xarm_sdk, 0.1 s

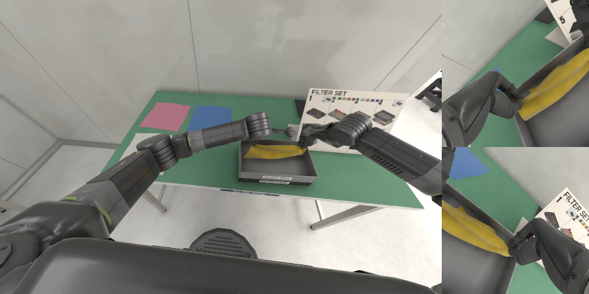R 501 -299 136, 0 0 -100, 99 10 0, 0, tips 17 35 123, 24 45 124, 5 39 121, -10 43 56, -22 42 51. L 495 -92 136, 2 0 -100, -100 7 -2, 0, tips 18 -33 123, 25 -46 124, 5 -40 122, -10 -43 56, -22 -42 51. Base. Head 6 52. Camera 69 5 630, 61 7 -79, 10 -99 0
right.set_servo_cartesian([501.3, -299.1, 136.4, 179.7, -0.1, 95.9])
right.set_gripper_position(0)
right.move_thumb(16.8, 34.9, 123.0)
right.move_index(24.0, 44.9, 123.9)
right.move_middle(5.3, 39.2, 121.2)
right.move_ring(-10.0, 43.2, 56.0)
right.move_little(-22.0, 42.1, 50.8)
left.set_servo_cartesian([494.8, -91.6, 136.5, -178.7, 0.2, -94.1])
left.set_gripper_position(0)
left.move_thumb(17.9, -33.0, 123.1)
left.move_index(24.6, -46.4, 124.4)
left.move_middle(5.4, -40.1, 122.1)
left.move_ring(-9.9, -42.5, 56.2)
left.move_little(-21.9, -41.8, 51.1)
base.move(0.0, 0.0, 0.0)
head.move(6.0, 51.9)

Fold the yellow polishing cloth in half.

right.set_servo_cartesian([501.2, -299.0, 136.7, 179.7, -0.1, 96.0])
right.set_gripper_position(1)
right.move_thumb(18.2, 58.2, 113.7)
right.move_index(18.6, 33.8, 118.5)
right.move_middle(4.2, 34.2, 117.7)
right.move_ring(-10.2, 42.9, 55.6)
right.move_little(-21.6, 42.1, 50.7)
left.set_servo_cartesian([494.6, -91.7, 136.9, -178.8, 0.1, -94.1])
left.move_thumb(18.0, -56.1, 113.9)
left.move_index(19.2, -33.4, 118.4)
left.move_middle(4.4, -34.0, 117.8)
left.move_ring(-10.0, -42.7, 56.0)
left.move_little(-21.4, -41.4, 51.3)
head.move(6.2, 51.9)
